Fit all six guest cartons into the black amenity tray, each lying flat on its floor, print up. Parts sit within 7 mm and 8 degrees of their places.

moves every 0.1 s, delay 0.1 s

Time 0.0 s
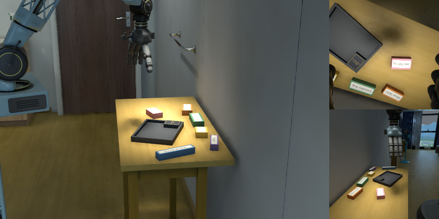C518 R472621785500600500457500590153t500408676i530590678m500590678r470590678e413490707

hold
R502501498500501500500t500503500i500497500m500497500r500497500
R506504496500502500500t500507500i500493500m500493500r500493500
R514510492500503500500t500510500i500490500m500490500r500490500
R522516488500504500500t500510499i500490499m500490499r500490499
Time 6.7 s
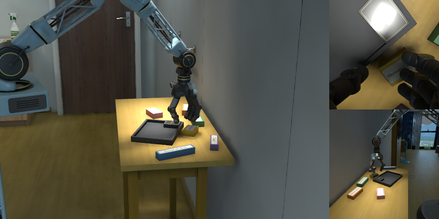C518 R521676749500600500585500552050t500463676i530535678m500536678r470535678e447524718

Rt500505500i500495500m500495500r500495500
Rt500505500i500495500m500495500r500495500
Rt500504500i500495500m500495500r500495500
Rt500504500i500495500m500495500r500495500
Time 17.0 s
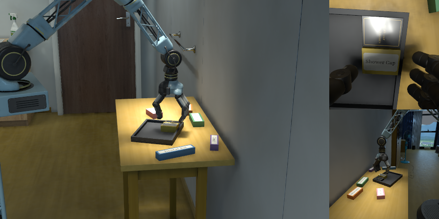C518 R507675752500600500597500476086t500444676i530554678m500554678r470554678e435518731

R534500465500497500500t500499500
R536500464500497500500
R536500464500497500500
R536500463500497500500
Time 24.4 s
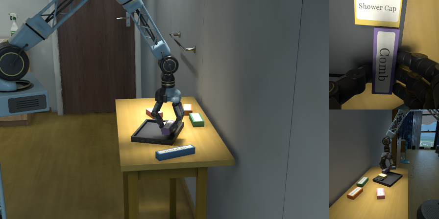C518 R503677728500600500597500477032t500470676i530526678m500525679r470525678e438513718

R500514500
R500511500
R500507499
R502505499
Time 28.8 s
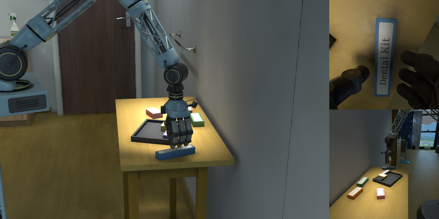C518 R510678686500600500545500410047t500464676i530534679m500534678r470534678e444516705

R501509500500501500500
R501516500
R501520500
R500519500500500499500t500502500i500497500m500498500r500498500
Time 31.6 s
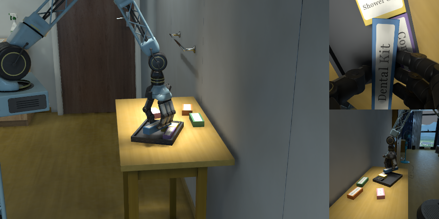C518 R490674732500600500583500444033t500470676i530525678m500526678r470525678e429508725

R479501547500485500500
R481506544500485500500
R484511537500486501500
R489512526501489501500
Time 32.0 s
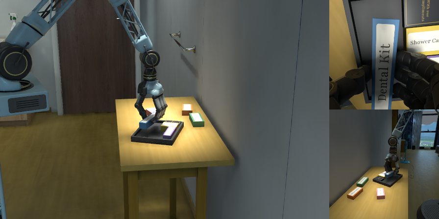C518 R482675752501600499593499464033t500470676i530525678m500526678r470525678e423508734

R493509516501492500500
R497505507
hold
hold
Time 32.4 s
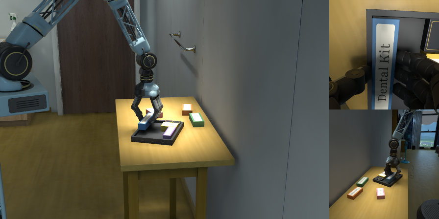C518 R478679760500600500597500475033t500470676i530525678m500526678r470525678e424511738

hold
hold
hold
R500502499500499500500
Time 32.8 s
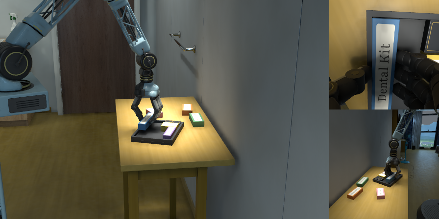C518 R478679760500600500597500475033t500470676i530525678m500526678r470525678e424511738

R500504499
R500507500
R500509500
R499507499
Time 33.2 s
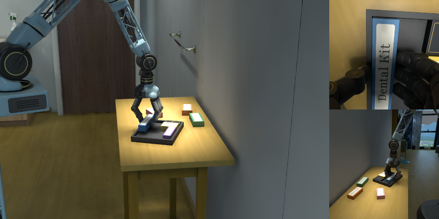C518 R478682760500600500597500476033t500470676i530525678m500526678r470525678e425512738

R499505500
R499503502
R498504504t500505498i500497499r500497499
R498504503t500502500i500499500m500499500r500499500
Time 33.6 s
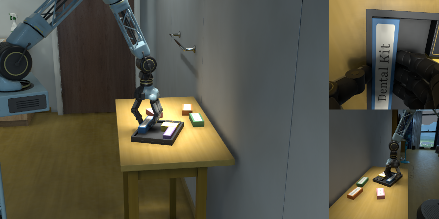C518 R478684760500600500597500476033t500470676i530525678m500526678r470525678e426513739

R499504501t500499500i500501500m500501500r500501500
hold
Rt500499500i500501500m500501500r500501500
Rt500499500i500501500m500502500r500501500
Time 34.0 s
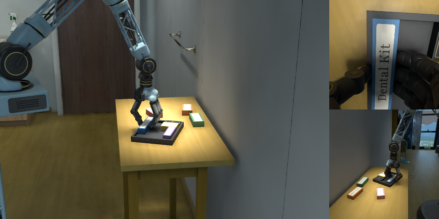C518 R478685761500600500597500476036t500468676i530527679m500527678r470527678e426514740

Rt500496500i500503500m500503500r500503500
Rt500495500i500503500m500504500r500503500
Rt500496500r500503500
R500497500t500499500i500503500r500503500
R500490500t500502500
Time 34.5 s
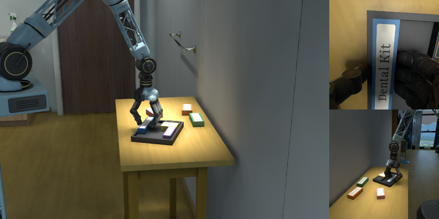C518 R478685761500600500597500476044t500464676i530530679m500531678r470530678e426514740

R500482500
R500478500
R502481501t500498500i500503500m500503500r500503500
R508487503500498500500t500494500i500506500m500507500r500506500
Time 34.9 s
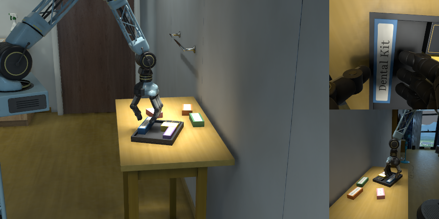C518 R478678761500600500597500476042t500466676i530532679m500531678r470532679e423510738

R519494507500496500500t500491500i500509500m500510500r500509500
R532498511499495501500t500490500i500509500m500510500r500509500
R542500515499494501500
R546500517500493500500
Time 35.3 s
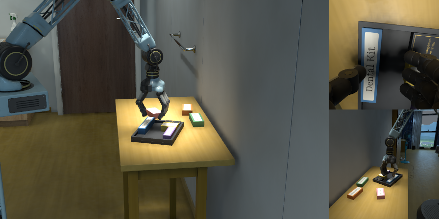C518 R487675764500600499598500482061t500457676i530541679m500541678r470541679e424511738

R547500516501493499500
R547500516501493499500
R547501517500493500500
R547500517500493500500
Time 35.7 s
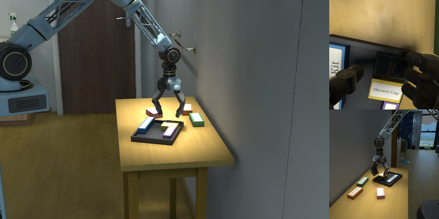C518 R507675772500600500600500492066t500455676i530543679m500543678r470543679e433521739

R547500517500493499500
R547500516501494499500
R544501516501494499500
R540503514501493499500
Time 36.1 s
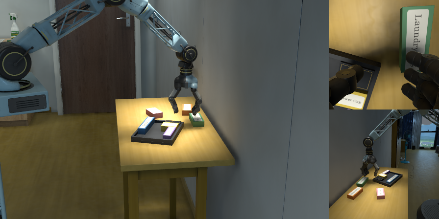C518 R527675779499600499600501501066t500455676i530543679m500543678r470543679e442534740

R532505512500494499500
R522507507500496499500
R512507504501497499500
hold
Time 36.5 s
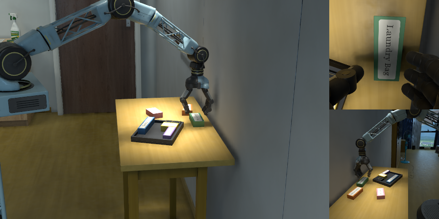C518 R539678783499600499600501509066t500455676i530543679m500543678r470543679e449548741

hold
R499500501500500500500
hold
R500500500
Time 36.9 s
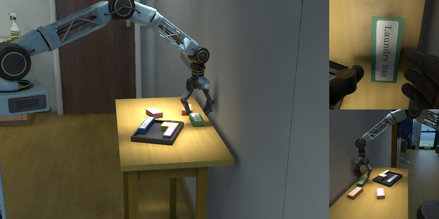C518 R539678783500600500599500510066t500455676i530543679m500543678r470543679e450549741

R501504499
R502511500
R502518501
R502519501
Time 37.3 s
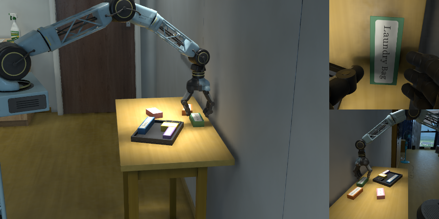C518 R540681783500600500599500510066t500455676i530543679m500543678r470543679e451551741

R501516500t500503500i500496500m500497500r500496500
R500512499t500505500i500494500m500495500r500494500
R500507500t500505500m500495500
Rt500505500i500494500m500495500r500494500
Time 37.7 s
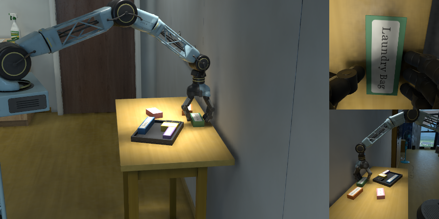C518 R540688783500600500599500510060t500457676i530539679m500540678r470539679e452556742

Rt500505500i500494500m500495500r500494500
Rt500506500i500493500m500495500r500494500
Rt500500499i500499499m500495499r500499499
Rm500499500
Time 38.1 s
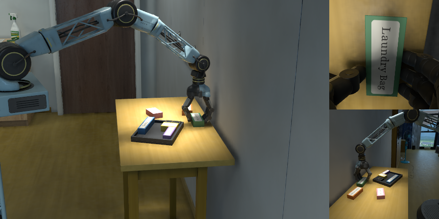C518 R540688784500600500599500510053t500460676i530535679m500535678r470535679e453556742

Rt500505499i500496499m500499500r500497499
R500497500t500509498i500495499m500498499r500495499
R500491500
R498483498500498500500t500508499i500495499
R494475494500495500500
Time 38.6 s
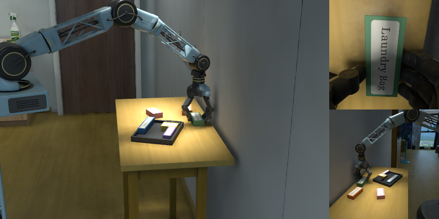C518 R540687784500600500599500510052t500460676i530534678m500535678r470535678e452555742

R488473488500490500500m500497500
R480477479500486500500
R473486472500483500500
R471493469500482501500
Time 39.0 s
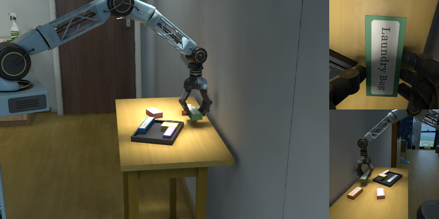C518 R535677779500600500597500524052t500460676i530534678m500535678r470535678e449542738

R470498470500481501500
R470500469500481501500
R469500470500481501500
R470499469499482501500
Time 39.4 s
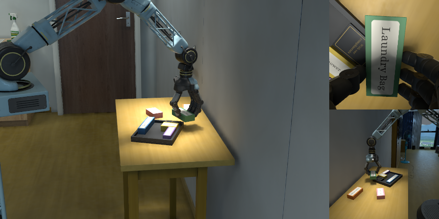C518 R523675766501600500587499549051t500460676i530534678m500535678r470535678e445528728

R470500470499482501500
R470500469500482500500
R470499469500482501500
R470499469500482501500
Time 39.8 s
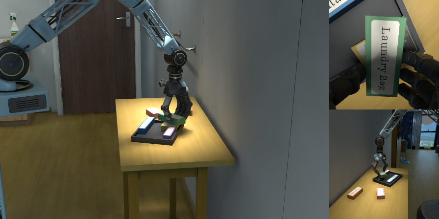C518 R510675753501600500571499571051t500460676i530534678m500535678r470535678e442519719

R470500470500481501500
R470500469500482501500
R471499471500482501500
R474500474500482500500
